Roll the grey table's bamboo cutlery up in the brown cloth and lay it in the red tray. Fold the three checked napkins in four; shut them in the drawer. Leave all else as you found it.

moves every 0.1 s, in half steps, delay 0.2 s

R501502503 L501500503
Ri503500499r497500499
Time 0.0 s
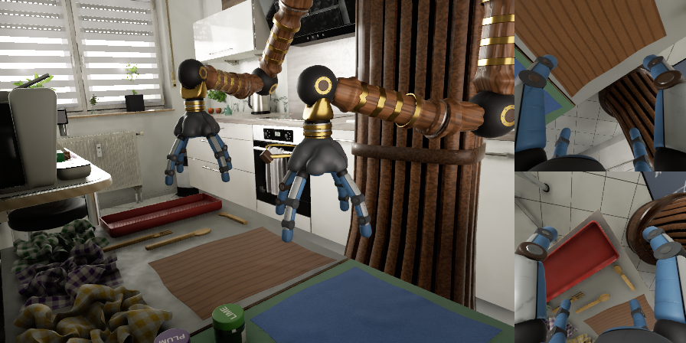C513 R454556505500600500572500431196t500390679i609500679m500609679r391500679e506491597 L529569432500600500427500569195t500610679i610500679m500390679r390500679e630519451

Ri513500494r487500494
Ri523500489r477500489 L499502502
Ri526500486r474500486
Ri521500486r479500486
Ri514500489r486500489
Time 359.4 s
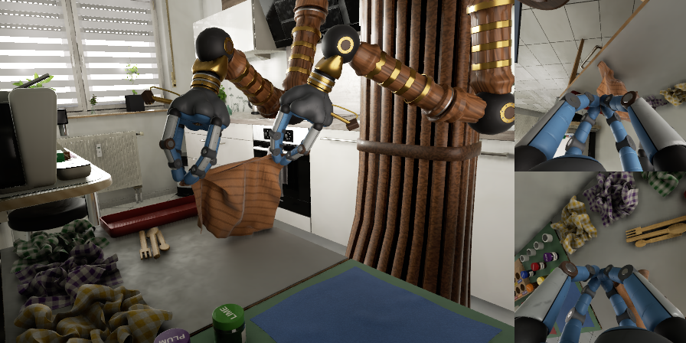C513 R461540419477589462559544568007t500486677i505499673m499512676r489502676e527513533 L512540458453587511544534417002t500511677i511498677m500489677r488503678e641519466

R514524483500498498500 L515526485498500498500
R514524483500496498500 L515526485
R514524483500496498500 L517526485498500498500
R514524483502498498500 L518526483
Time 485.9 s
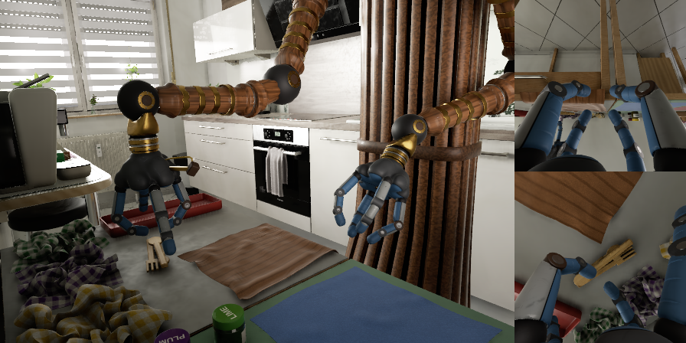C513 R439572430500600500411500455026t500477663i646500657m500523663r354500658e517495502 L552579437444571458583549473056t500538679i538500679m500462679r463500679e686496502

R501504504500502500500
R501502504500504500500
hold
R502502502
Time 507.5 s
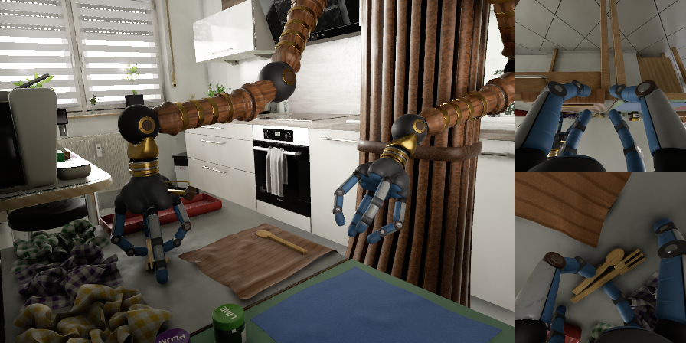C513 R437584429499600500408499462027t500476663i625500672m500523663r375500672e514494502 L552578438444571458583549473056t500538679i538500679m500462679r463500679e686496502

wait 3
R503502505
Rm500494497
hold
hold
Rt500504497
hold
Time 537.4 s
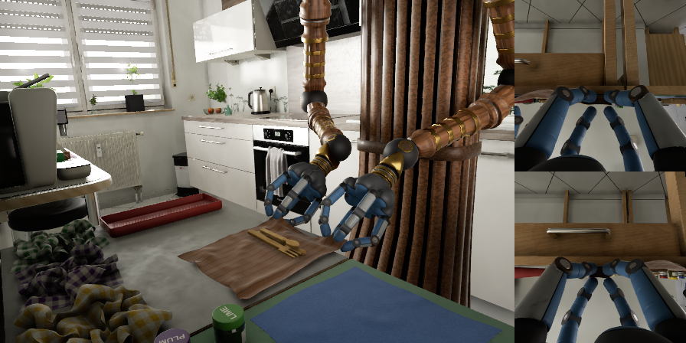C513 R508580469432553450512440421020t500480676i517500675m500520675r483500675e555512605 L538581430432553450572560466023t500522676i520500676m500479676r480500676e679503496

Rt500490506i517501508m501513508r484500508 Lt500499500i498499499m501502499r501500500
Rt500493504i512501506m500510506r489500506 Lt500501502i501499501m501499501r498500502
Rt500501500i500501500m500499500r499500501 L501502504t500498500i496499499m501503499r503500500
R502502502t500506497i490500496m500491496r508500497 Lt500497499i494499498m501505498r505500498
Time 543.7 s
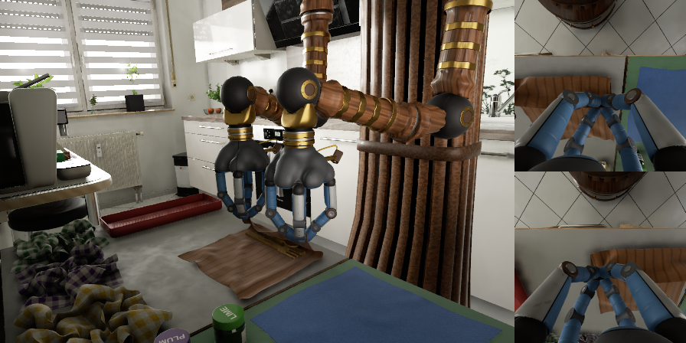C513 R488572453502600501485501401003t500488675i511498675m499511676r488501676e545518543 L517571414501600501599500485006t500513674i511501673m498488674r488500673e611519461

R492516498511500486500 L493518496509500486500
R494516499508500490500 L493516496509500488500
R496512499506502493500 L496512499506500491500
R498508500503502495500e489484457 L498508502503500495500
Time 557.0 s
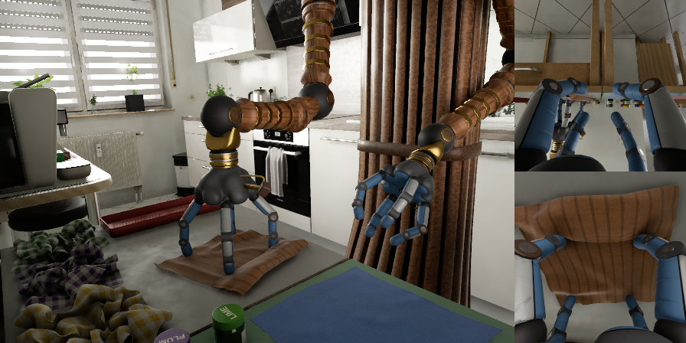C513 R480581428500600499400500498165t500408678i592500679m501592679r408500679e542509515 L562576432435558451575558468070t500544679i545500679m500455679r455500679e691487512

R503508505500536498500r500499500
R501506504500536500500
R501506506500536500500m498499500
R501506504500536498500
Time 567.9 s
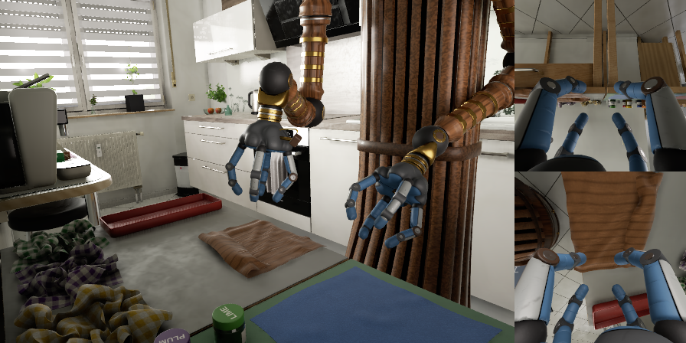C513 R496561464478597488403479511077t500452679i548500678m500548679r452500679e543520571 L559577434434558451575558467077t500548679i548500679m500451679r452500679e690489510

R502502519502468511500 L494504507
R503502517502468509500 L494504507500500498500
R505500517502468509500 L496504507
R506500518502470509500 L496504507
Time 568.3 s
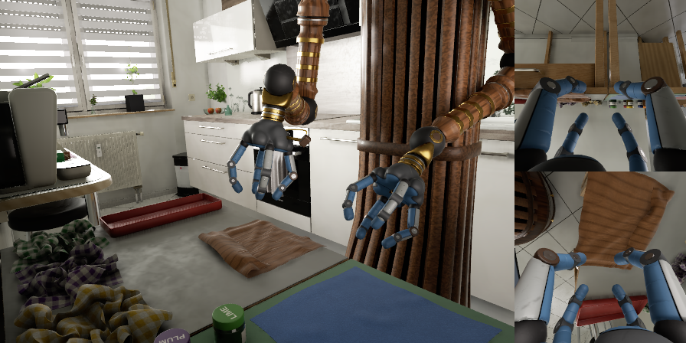C513 R496561467474595484405472487077t500452679i548500678m500548679r452500679e540518580 L558578435434558451575557467077t500548679i548500679m500451679r452500679e689490510

R508502518504470511500 L494504507
R509502516503472515500e477492520 L494504507
R511504517505474517500e473492519 L494506507
R513506517505472517500 L494504509
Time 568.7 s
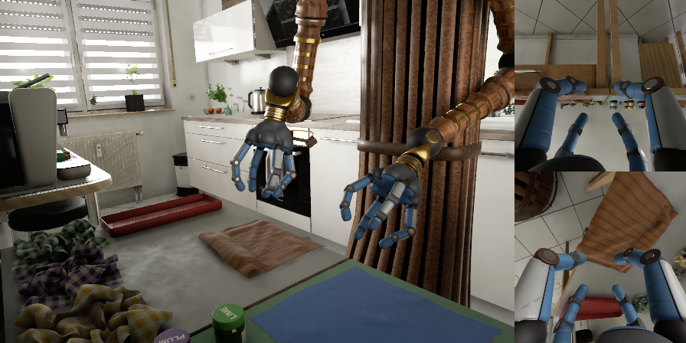C513 R497561470472594480412466466077t500452679i548500678m500548679r452500679e536516586 L556578436435558452575557467077t500548679i548500679m500451679r452500679e688491511

R512506519504472519500 L494504509
R512506519506474520500 L492504509500500498500
R514508519506474520500 L492504509
R516508520505474517500 L492504509
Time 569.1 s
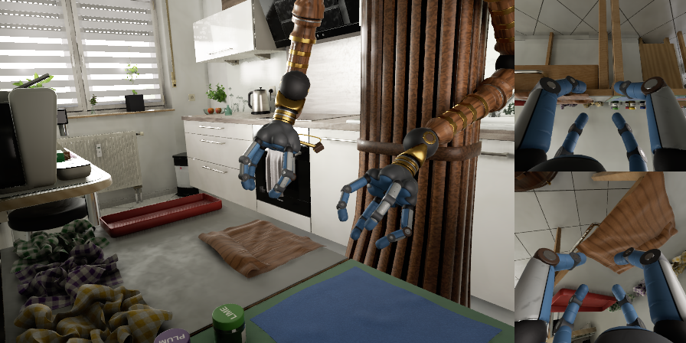C513 R499562473463590476427456447077t500452679i548500678m500548679r452500679e529513595 L555579437435558452575557467077t500548679i548500679m500451679r452500679e686491512

R514510521505474517500e468486516 L492506510
R514512519506474520500e465486511 L492506510
R514514519506474520500e471486510 L492506510
R516514520504474519500e489490514 L492506510e495516474
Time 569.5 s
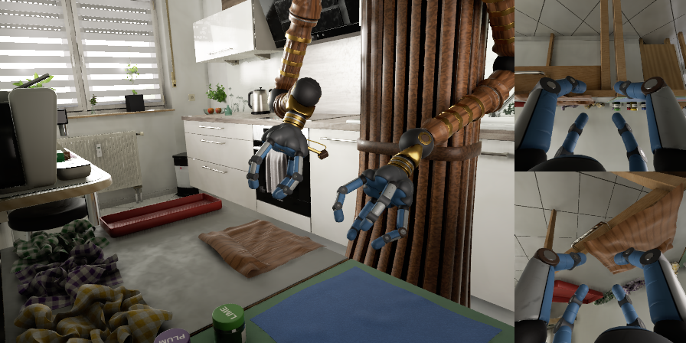C513 R502563477456585472446450432077t500452679i548500678m500548679r452500679e522509602 L553580439435559452576557468077t500548679i548500679m500451679r452500679e685492512

R516514520505474517500e503494517 L489508512502500500500
R514516519506474518500e493492513 L489508512
R515518517506474520500e482488506 L487508512500500498500e491518474
R513524517504474519500e494492509 L485508511e493520466
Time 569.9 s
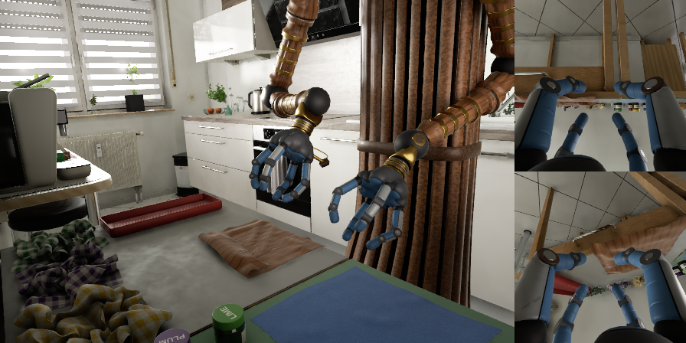C513 R505566480450579466469447421077t500452679i548500678m500548679r452500679e518505608 L550581440435559452576557468077t500548679i548500679m500451679r452500679e683493511

R514538513502480521500e517502508 L481510510e492524461
R516552512497488522500e517510495 L479514512e485526464
R516562510496492520500e510514484 L477514512502500498500e480526471
R515566507496492518500e509514477 L478514508e481526465
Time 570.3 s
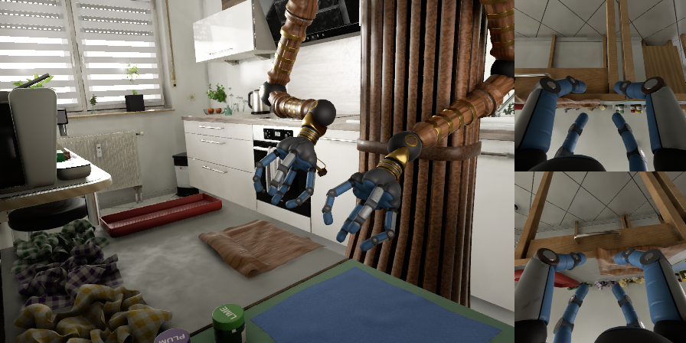C513 R508571483445572459493447416077t500452679i548500678m500548679r452500679e517502612 L547583442436560452576556468077t500548679i548500679m500451679r452500679e682496509

R511554504497494514500e509514477 L480512506e485524466
R507538504498496508500 L486510507e485518474
R505520505 Le490514481
hold
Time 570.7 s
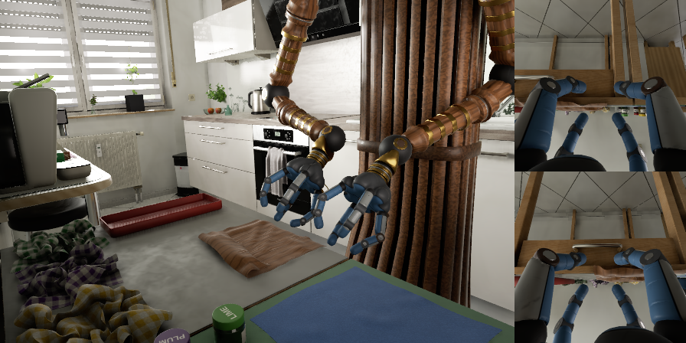C513 R511584484438563453506444417077t500452679i548500678m500548679r452500679e519504609 L542585444436561453577556469077t500548679i548500679m500451679r452500679e678499505

R499502504500500500500
R500502502
hold
L500502502
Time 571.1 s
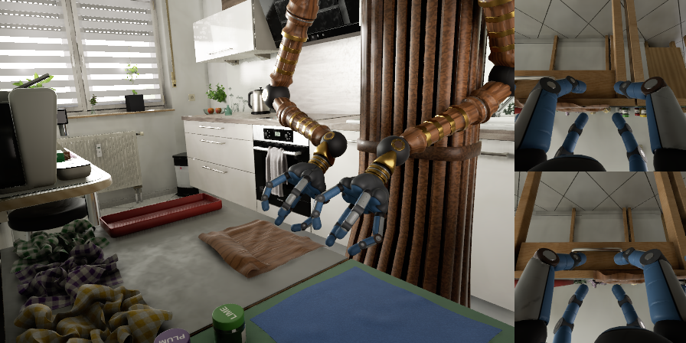C513 R511586484437562453507444417077t500452679i548500678m500548679r452500679e519505608 L541586444436561453577556469077t500548679i548500679m500451679r452500679e678500505

R496502499 L496502499
R493502496 L491502496
R490502492 L485504493
R486504489 L482504490
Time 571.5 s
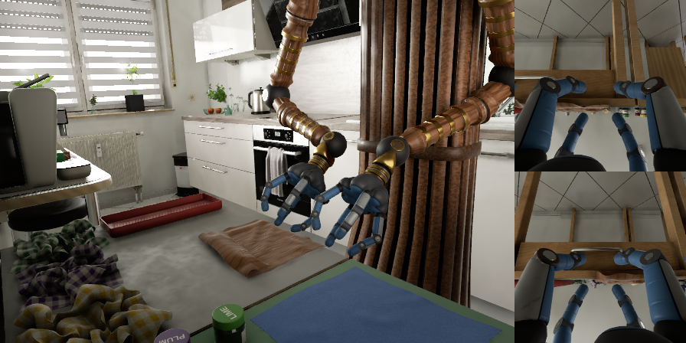C513 R511586484437562453507444417077t500452679i548500678m500548679r452500679e519505608 L540586444436561453577556469077t500548679i548500679m500451679r452500679e678500505

R481504486 L479504485
R479502483 L475504482
R479502483 L475504484
R477502485e498508479 L473502484
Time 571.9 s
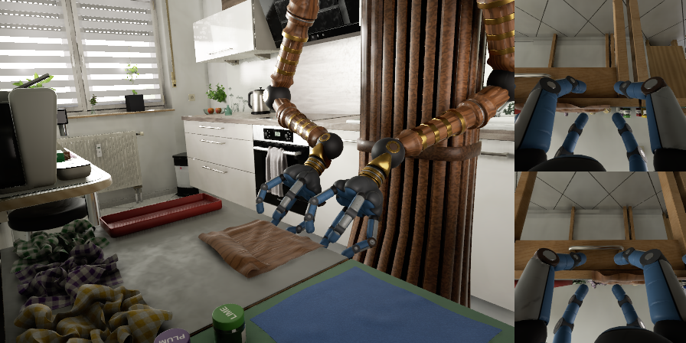C513 R506587480437562453507444417077t500452679i548500678m500548679r452500679e520506606 L535587440436561453577556469077t500548679i548500679m500451679r452500679e674504500

R477502485e496508479 L475504484
R477502485 L475504482
R478502487 L477502485
R482502490 L480500488
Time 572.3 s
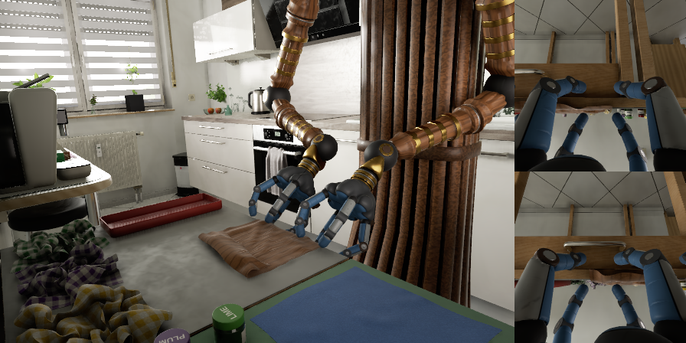C513 R501587475437562453507444417077t500452679i548500678m500548679r452500679e519507604 L529587435436561453577556469077t500548679i548500679m500451679r452500679e669508496

R487502493 L486502491
R491500496e517508489 L491502494
Re518508492 L496502499
hold
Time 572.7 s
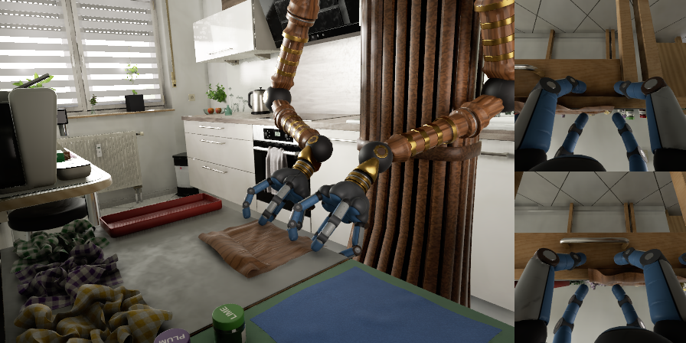C513 R498587473437562453507444417077t500452679i548500678m500548679r452500679e520507603 L525587433436561453577556469077t500548679i548500679m500451679r452500679e666509493

hold
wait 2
L502504502
L502508502
L499508504
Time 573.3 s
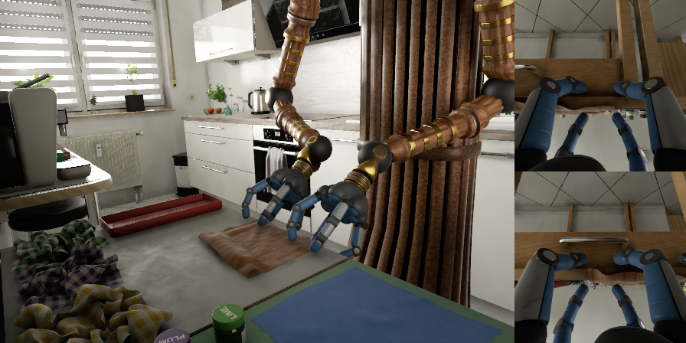C513 R498587473437562453507444417077t500452679i548500678m500548679r452500679e522508604 L525587432436561453577556469077t500548679i548500679m500451679r452500679e666510493

L499506504
L502506502
L502506502
hold
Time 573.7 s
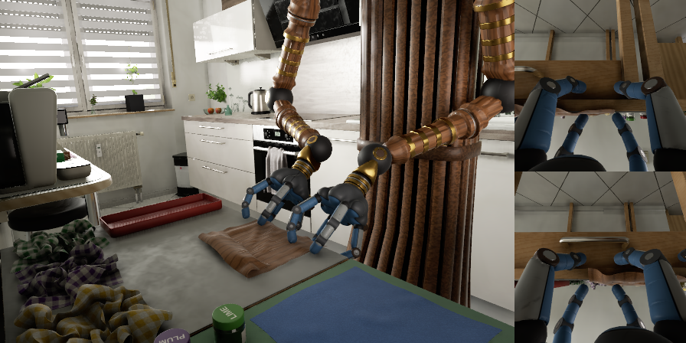C513 R498587473437562453507444417077t500452679i548500678m500548679r452500679e522508604 L525588433436561453577556469077t500548679i548500679m500451679r452500679e665510493

hold
L503502505m500501500
L507502508
L509502508
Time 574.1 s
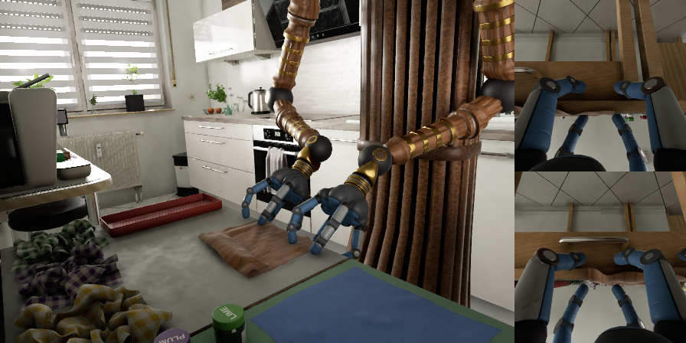C513 R498587473437562453507444417077t500452679i548500678m500548679r452500679e522508604 L525589433436561453577556469078t500548679i548500679m500451679r451500679e665510493

L509502508
L509504508m501501500
L509504508r501501500
hold
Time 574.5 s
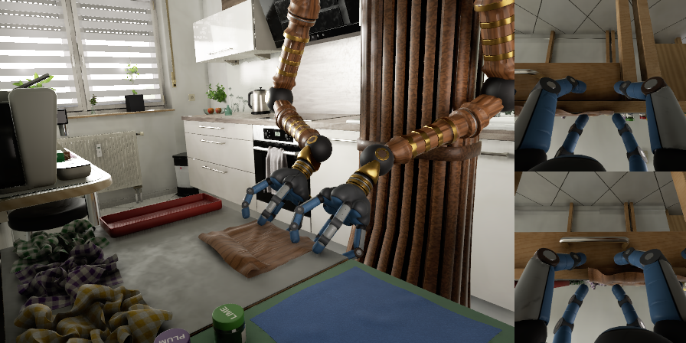C513 R498587473437562453507444417077t500452679i548500678m500548679r452500679e522508604 L527589434436561453577556469078t500548679i548500679m499451679r451499679e667509495

Lr502502500
Lm502502500
hold
Rt500502500i499500501m500498500r502500500 L502502502500500498500t500498500i498500500m501501500r501501500
R502500502t500503499i498500500m500497499r504500499 L502498502t500496499i496500499m501505499r505501499
R501496504t500507498i492500498m500491498r509500498 L501496504t500494498i492500498m501509497r509501497
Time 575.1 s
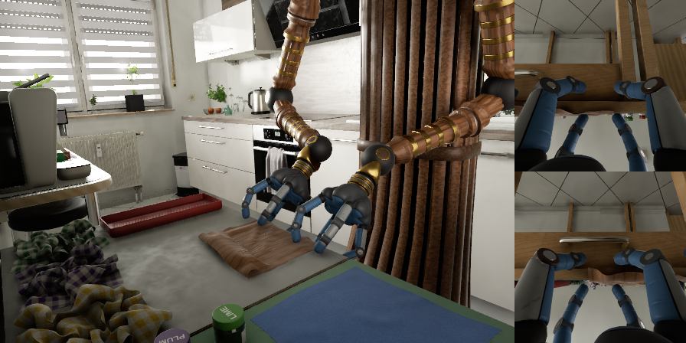C513 R498587473437562453507444417077t500452679i548500678m500548679r452500679e522508604 L528589434436561453576556469078t500548679i548500679m499451679r451499679e667508495

R503494505t500503500i496500500m500497500r503500500 L501494504t500495498i493500498m500509497
R503494505t500502500i497500500m500498500r502500500 L502492502t500496499i495500499r506500498
R503496505t500499501i501500501m500501501r499500501 L500492502t500497500i496500500m500504500r504500500
R503496505t500501500i499500500m500499500r501500500 L500492502t500497500i496500500m500504500r504500500
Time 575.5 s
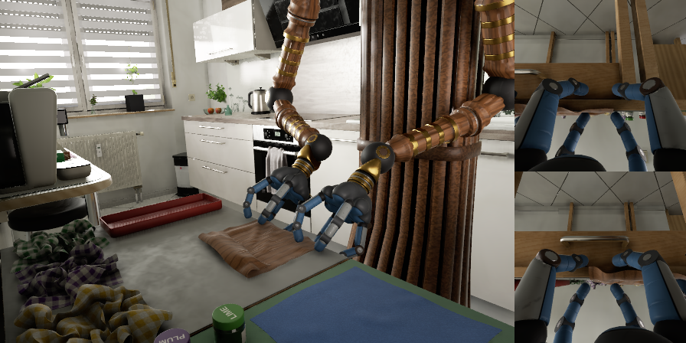C513 R498586473437562453507444417066t500457678i543500678m500542678r458500678e521507604 L528588435437561453577556469065t500543677i542500677m500458677r458500677e668508495

R503496505t500504499i493500498m500494498r507500498 L501492504t500500502i501500502m500499503r499500503
R503496505t500504500i496500500m500497500r504500500 L501494504t500499502i499500502m500500502r500500502
R503494505t500503501i497500501m500498501r503500501 L501494504t500498501m500501501r501500501
R505494505t500503501i498500502m500499502r502500502 L502492502t500498499i497500499m500503499r503500499
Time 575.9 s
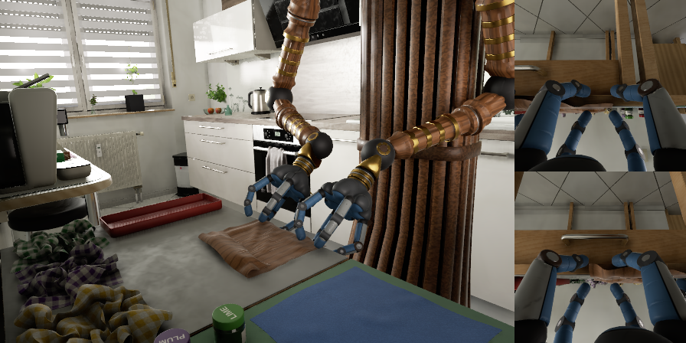C513 R498585474437562453507444417064t500458678i542500678m500542678r459500678e521507605 L528586434437562453577556469058t500540678i538500677m500462677r461500677e669508494

R505496503t500504501i496500501m500497501r503500501 L502492502t500494498i491500497m500509497r509500497
R503496503t500505500i495500500m500496500r505500500 L501494504t500496500i496500500m500504500r504500500
R503496505t500505500i495500500m500495500r505500500 L503494505m500502501r502500501
R503496505t500506500i494500500m500495500r506500500 L503494505t500498501i499500502m500501502r501500502
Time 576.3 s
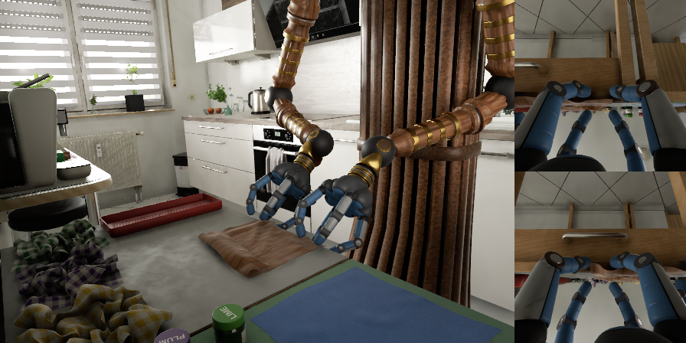C513 R499583474437562453507444417057t500463679i538500679m500539679r463500679e521507606 L528584435437561453577556469053t500537678i536500678m500464677r464500677e669508494

R503494505i495500500m500495500r505500500 L503494505t500496501i497500501m500503501r503500501
R503494505t500505500i494500500m500495500r506500500 L503494505t500496500i495500500m500504500r504500500
R503496505m500495500 L505494505t500495500i495500500m500505500r505500500
R503496505t500505500i495500500m500495500r505500500 L505494505t500495500i495500500m500505500r505500500
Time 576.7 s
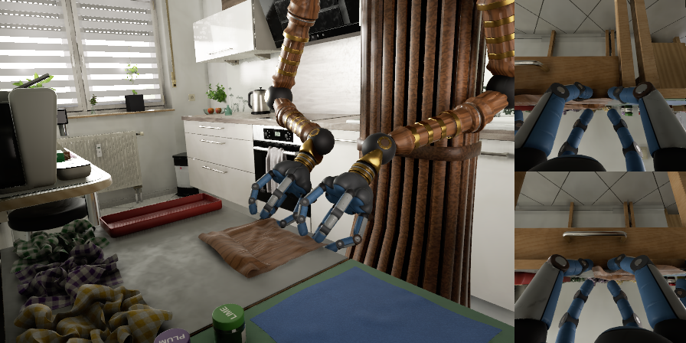C513 R500582475437562453507444417044t500469679i531500679m500533679r469500679e521506606 L529582435437562453577556469045t500532679i533500679m500467679r467500679e670507494

R503496505m500495500 L505494507t500495500i495500500m500505500r505500500
R503496505t500504498i493500497m500494497r507500497 L505494507t500498499i497500499m500503499r503500499
R503498505t500509496i487500494m500488495r513500494 Lt500494497i490500496m500510496r510500496
Ri488500494m500489495r512500494 Lt500490495i484500492m500515492r515500492
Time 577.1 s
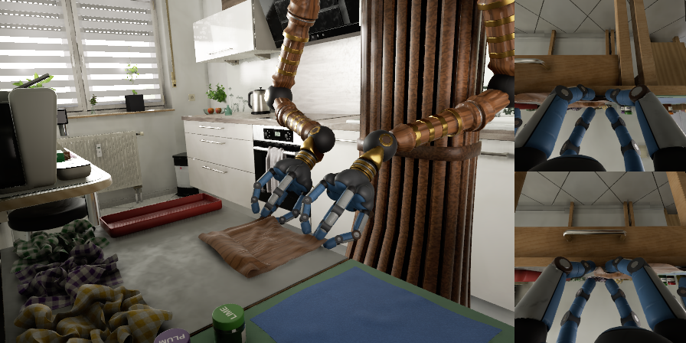C513 R501580475437562453507444417032t500475679i525500679m500527679r475500679e521506607 L530580436437562453577556469032t500526679i526500679m500473679r473500679e672506495

Rt500504499i494500498m500494498r506500498 Lt500490495i484500492m500515492r515500492
Rt500500501i500500501m500500501r499500501 Lt500494497i491500495m500509495r509500495
Rt500498501i503500502m500504502r496500502 Lt500508505i512500507m500489507r489500507
Rt500498501i503500502m500504502r496500502 Lt500510506r486500508
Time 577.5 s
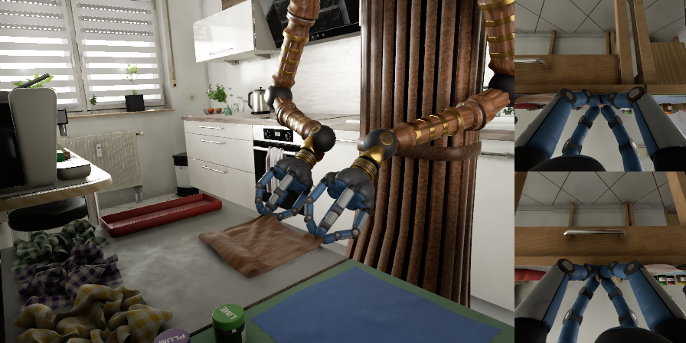C513 R501580476437562453507444417014t500483676i514500674m500516674r486500674e521506607 L530580436437561453577556469008t500516673i511500672m500488672r488500671e672506495

Rt500498501i503500502r497500502
Ri503500502m500503502r498500502 Lr496500502
Rt500501500i499500500m500499500r501500500 Lt500498500i499500500m500501500r501500500
Lt500495498i493500497m500506497r506500497
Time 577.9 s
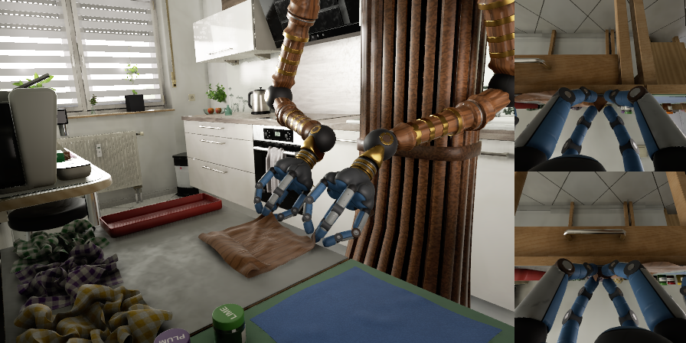C513 R501580476437562453507444417020t500481677i517500677m500520676r482500676e521506607 L530580436437561453577556469028t500524679i523500679m500477679r476500679e672506495

Rt500504498i495500497m500495497r506500497 Lt500495500i496500500m500504500r504500500
Rt500507497i490500495m500490495r511500495 Lt500498499i497500499m500503499r503500499
Rt500508495i488500493m500488493r512500493 Lt500500501i501500501m500498501r498500501
Rt500506497m500491495r509500495 Lt500499500i499500500m500501500r500499500
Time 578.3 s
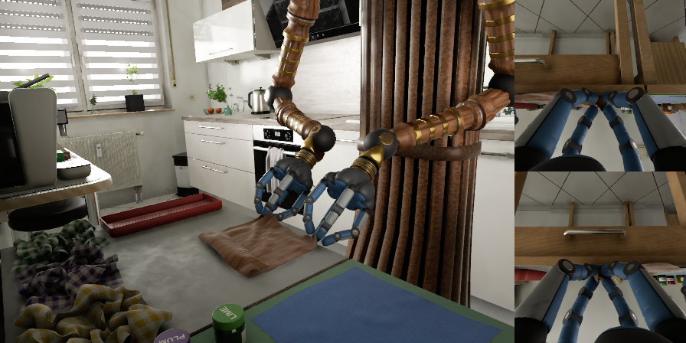C513 R501580476437562453507444417015t500483676i515500676m500518675r485500675e521506607 L530580436437561453577556469020t500520679i519500678m500480678r479500678e672506495

Rt500506497i491500495m501492496 Lt500495498i494500497m500505498r506500498
R500504502 Lt500497500i498500501m500502501r502500501
Lm500501501r503500501
Rr506500497 Lt500499499i498500499m500503499r502500499
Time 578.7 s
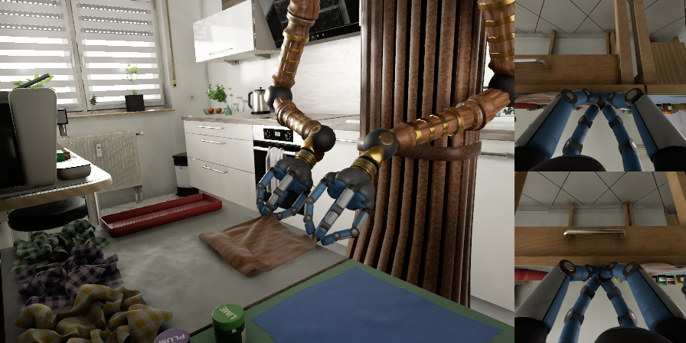C513 R501580475437562453507444417009t500485676i513500675m499514674r491500673e521506607 L530580436437561453577556469014t500517678i516500677m500483677r482500677e672506495

Ri490500495 Lt500500501i500499500m500500501r501500500
Rm501492496 Lt500500501m500500501
Lt500498501i499500501m500501501r502500501
Rt500507497 Lt500497499i496500499m500505498r503500499
Lt500499500i499500500m500502500r501500500
Rm501491495r506500497 L502502502r501500500
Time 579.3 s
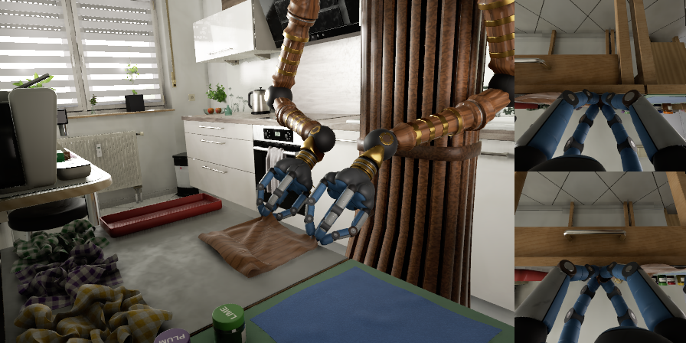C513 R501580475437562453507444417010t500485676i512500675m499514674r491500673e521506607 L530580436437561453577556469012t500516679i516500679m500483679r483500679e672506495

Rt500507496i489500494 Lt500497501i498500501m500502501r503500501
Lt500497499i497500499m500504498r503500499
Rm501490495 L500502502t500498500i499500500m500502500r501500500
Rr506500496 Lt500499500i499500500m500502500r502500500
Lt500495500i496500500m500504500r504500500
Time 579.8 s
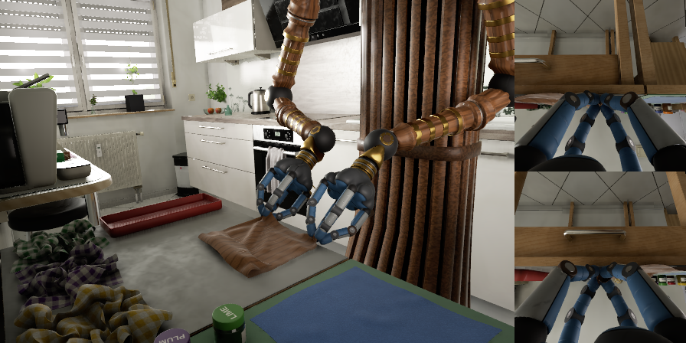C513 R501580475437562453507444417009t500485676i512500675m499514675r491500673e521506607 L530580436437561453577556469006t500513679i513500679m500487679r486500678e672506495

Rt500508496 L501502504t500494500i495500500m500506500r505500500
R502502502 Lt500494499i494500499m500507499r506500499
Lt500492499i492500500m500509500r507500499
Rr507500497 Lt500491499i491500500m500510499r509500500
Li489500499m500505497r510500500
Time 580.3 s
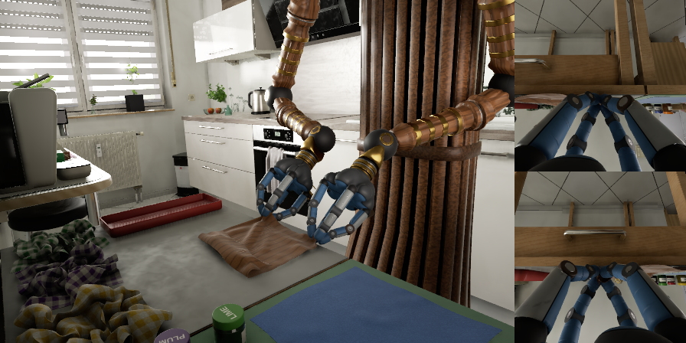C513 R501580475437562453507444417009t500485677i512500676m499514675r491500673e521506607 L530580436437561453577556469003t500510681i513500681m500488681r487500680e672506495

Ri488500493r507500496 Lt500491497i489501496m500510496r511500497
Lt500486493i482501492m501518492r516501490
Lt500481490i475501487m501526488r523501485
Lt500479488i472501484m500529484r526500483
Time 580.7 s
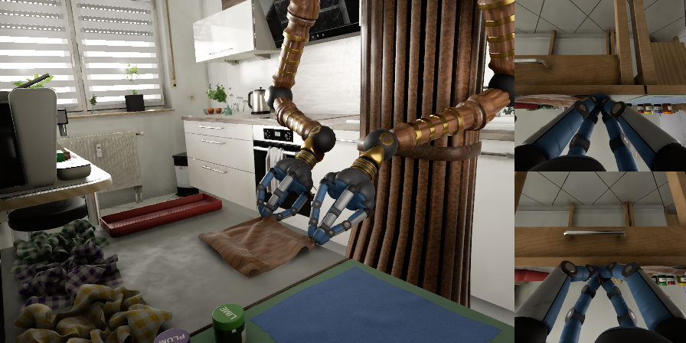C513 R501580475437562453507444417009t500485677i513500676m500514675r492500673e521506607 L530580436437561453577556469002t500510683i511499684m499488683r488499684e672506495

L500502502t500479489
hold
hold
hold
hold
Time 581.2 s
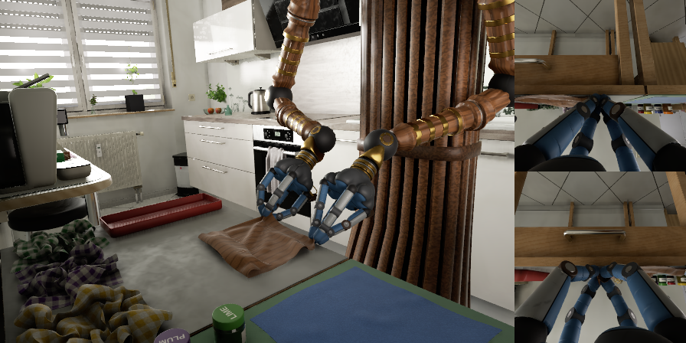C513 R501580475437562453507444417009t500485677i513500676m500514675r492500673e521506607 L530580436437562453577556469000t500508683i510499684m499491683r489500683e672506495

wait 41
R500498502502500498500 L498498502
R498492502503500497500e494504489 L496492499501500496500
R496486499503500495500 L497486497503500495500
R494480499506500493500 L494480499506500493500
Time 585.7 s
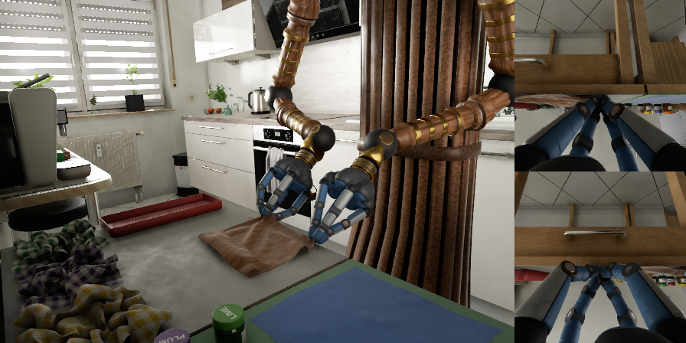C513 R501580475438563453507445417009t500485677i513500676m500514675r492500673e521506607 L530580436437562453577555469000t500508683i510499684m499491683r489500683e672506495

R492476498506500493500 L490476498506500491500
R491474496506500491500 L489474496506500491500
R491476494506500491500 L489474496508498490500
R489476494508502491500 L489474496508500490500
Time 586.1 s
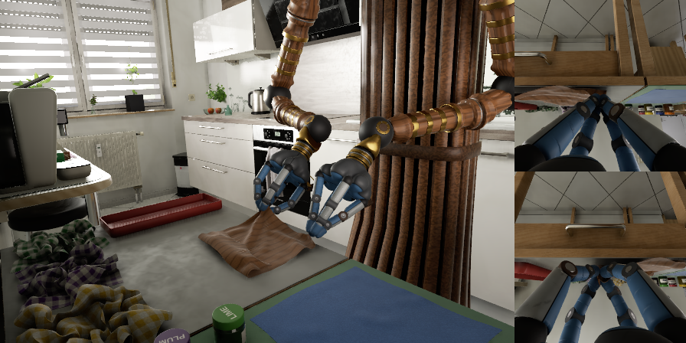C513 R499575475441568456504448415009t500485677i513500676m500514675r492500673e520506607 L528575435441567456580552471000t500508683i510499684m499491683r489500683e671508491

R489478494508502491500e499510475 L487474495506500491500
R489478494506500491500 L487476493506500491500
R487478493504500493500 L485478493506500491500
R487480493503500495500 L485478493504500493500t500496497i495501495m501504496r505500496
